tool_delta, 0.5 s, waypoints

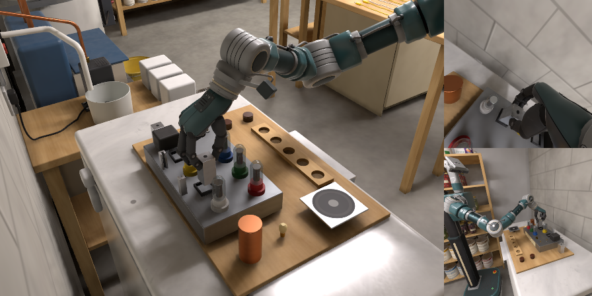R -55 507 649, 0 100 -1, -87 -1 -49, 24, tips 15 27 124, 24 65 125, 7 66 125, -10 42 56, -22 42 51. Base. Camera 652, -3 60 80, 100 4 0

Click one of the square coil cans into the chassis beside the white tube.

R499501509500500500486t505532487i497483494m499483493r500500500l500500500 B500500500
